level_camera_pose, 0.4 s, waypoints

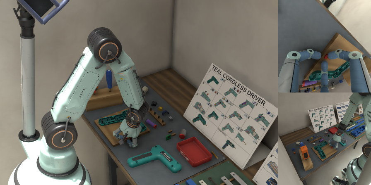R -60 1245 1328, -22 92 32, -53 -39 75, 20, tips 0 -18 132, 16 9 132, -16 9 132. Base. Camera 1263, 0 59 80, 100 0 0
R485811582478592532447461575020t500500500i500500500m500500500 B500500500

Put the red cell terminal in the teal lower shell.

R485814582478592532447461575021
